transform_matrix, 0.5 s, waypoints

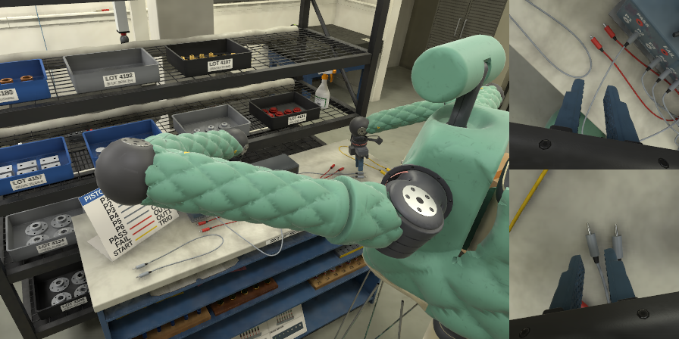R 430 -560 45, -13 -12 -98, -66 75 0, 24. L 654 154 210, 26 5 -97, 18 -98 0, 23. Camera -20 901 957, 49 -68 -55, -80 -60 3
right matrix: -0.737 -0.663 -0.132 0.430 -0.653 0.748 -0.117 -0.560 0.176 0.000 -0.984 0.045; gripper: 0.024
left matrix: 0.950 0.176 0.256 0.654 0.170 -0.984 0.048 0.154 0.261 -0.002 -0.965 0.210; gripper: 0.023

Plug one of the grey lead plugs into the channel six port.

right matrix: -0.705 -0.664 -0.251 0.425 -0.624 0.748 -0.225 -0.565 0.337 -0.002 -0.941 0.016
left matrix: 0.951 0.176 0.256 0.655 0.169 -0.984 0.047 0.154 0.260 -0.001 -0.966 0.210
